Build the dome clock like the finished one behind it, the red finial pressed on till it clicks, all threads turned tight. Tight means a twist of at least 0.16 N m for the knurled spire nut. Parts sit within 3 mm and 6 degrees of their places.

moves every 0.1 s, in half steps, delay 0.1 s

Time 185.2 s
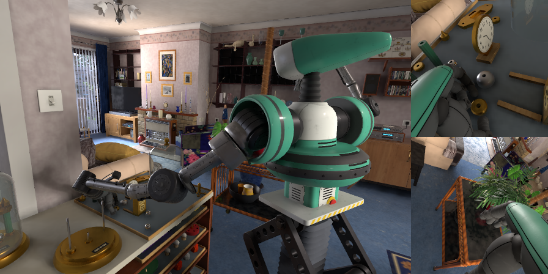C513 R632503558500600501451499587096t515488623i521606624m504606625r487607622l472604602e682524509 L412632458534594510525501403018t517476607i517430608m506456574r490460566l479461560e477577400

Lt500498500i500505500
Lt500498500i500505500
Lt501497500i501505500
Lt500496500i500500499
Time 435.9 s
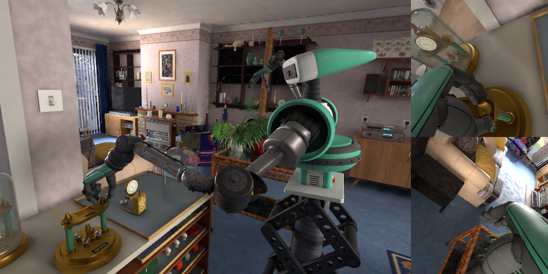C513 R579505601500600500414500551096t515488623i521606624m504606625r487607622l472604602e645528585 L420596414499600501600501505025t515473624i524433626m506434625r490459561l479461555e520567379

L500498500501388498500t500499500i500503500m500501500r500501504l500501503
L501500503499388497500t500496500i500504500m500505500
L502500505499394497500t500496500i500504500
L502498505498462499500t500496500i500504500m500504500
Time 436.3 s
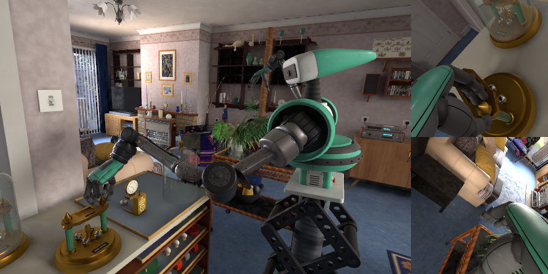C513 R579505601500600500414500551096t515488623i521606624m504606625r487607622l472604602e645528585 L420596413498600502564500577022t515472624i524436625m506435625r490460566l479461560e512569396

L502498501498550499500t500499500i500501500m500501500
L501500496499598497500t500494498i499503499m500504498r500499498l500499499
L501498498500610500500t501488496i499505498m500506497r500500497l501500497
L499498502500612500500t501485495i499506498m500506497r500500497l501499497e541490413
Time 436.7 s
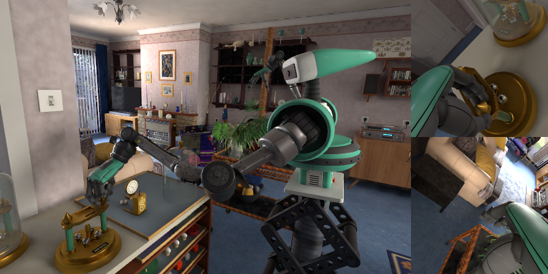C513 R579506601500600500414500550096t515488623i521606624m504606625r487607622l472604602e645528585 L420596413499600501575500566017t516470624i524438625m506438625r490460566l479461560e514570393

L499498502500612500500t500485496i499506498m500506498r500500497
L499498502503610499500i499506498r500500497l501500497
L497496501503608499500r500500497l500500498
L498496499502608501500m500507497r500500497l500500498
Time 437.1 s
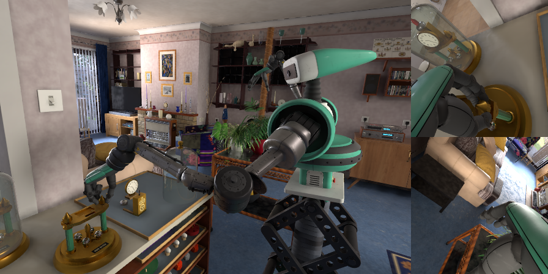C513 R579505601500600500414500550096t515488623i521606624m504606625r487607622l472604602e645528585 L420596414500600500599500489015t516468624i523439625m506438625r490460562l479460556e521567378

L500496500502606501500t500487496l500500498
L499496502502596501500t500494498i500503499m500503499l500500499
L499496502502582501500t499500500i499500500m500499500r500500501l500500501
L501498503502572501500t499501500i500499500
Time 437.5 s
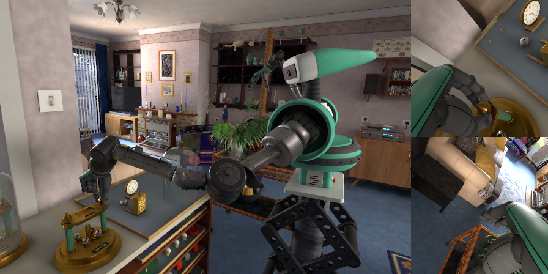C513 R579505601500600500414500551096t515488623i521606624m504606625r487607622l472604602e645528585 L420596413499600500564501423015t516469624i524439625m506439625r491460559l479460553e515562384

L501498503500548500500t499501500i500498500m500498500
L502498501498494499500t499501500i500498500m500497500r500500501
L500498500498450499500t499501499i500497500m500497500
L501498498500432500500
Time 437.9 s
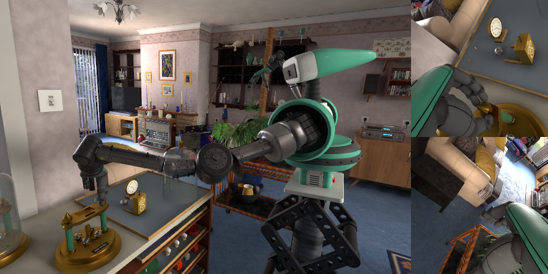C513 R579506601500600500414500551096t515488623i521606624m504606625r487607622l472604602e645528585 L420595413499600500540501408021t516472625i523437625m506436625r491460561l479460555e509557391

L500500500500418500500i500499500
L501502503500402500500m500499500r500500501l501500501e542536463
L501500503502396501500i500499500r500500502l500500502
L499498502502394501500l500500503
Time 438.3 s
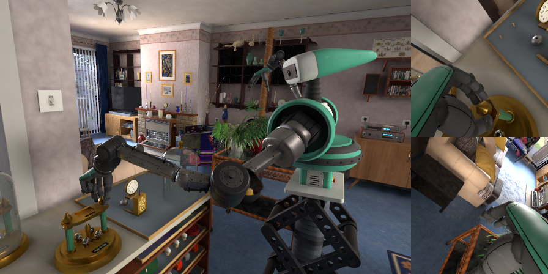C513 R579505601500600500414500551096t515488623i521606624m504606625r487607622l472604602e645528585 L420596413499600500585500448023t516473624i523435625m506434625r491460561l479460555e519566380

L500500500500392500500i500499500r499500502l500500502
L500500500500388500500r499500502l500500502
L500498500500388500500i500499500r500500502
L501498503501388498500t499500501i500500501m500501501r500500502l500500502
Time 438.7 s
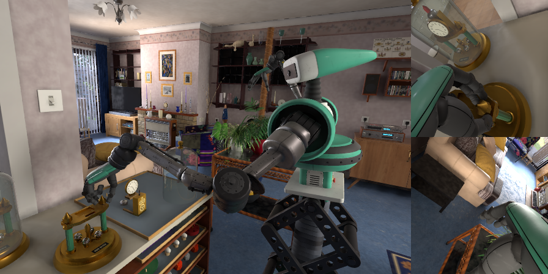C513 R579505601500600500414500551096t515488623i521606624m504606625r487607622l472604602e645528585 L420596413499600501597501525024t516473624i523434625m506434625r490460564l479461558e519570383

L501500503501388498500t499497501i500503501m500504501
L501500503499394497500i500504500m500505500
L501498503497462497500t500495500i500505500
L501498503498550499500t501496499i500502499m500502499l501500499
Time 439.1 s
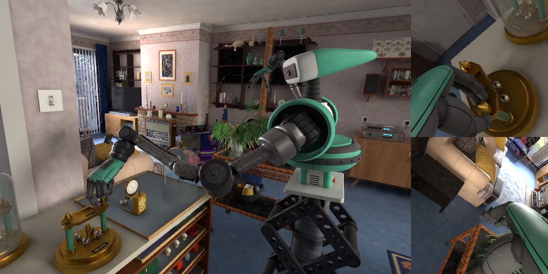C513 R579505601500600500414500551096t515488623i521606624m504606625r487607622l472604602e645528585 L420596413498600502548499588020t515471625i523436626m506437626r490460566l478461560e510568403

L501498498500598500500t501491497i499504498m500505497r500499498l501500498
L503498499500612500500t501486496i499506498m500507497r500500497l501500497
L500498500500614500500t500485495i499506498r500500497e539492412
L497498501500612500500i499507498m500507497r500500497l500500497
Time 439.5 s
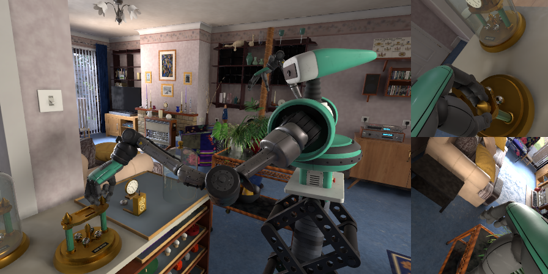C513 R579505601500600500414500551096t515488623i521606624m504606625r487607622l472604602e645528585 L420596413499600501587501549015t516468624i523438625m506438625r490460564l479460558e517571389

L497498501500610500500r500500497
L498498499502608501500r500500497l500500498
L500496500502606501500t499486496m500507498r500500497l501499498
L500494500502606501500i499505499m500506498l500500498
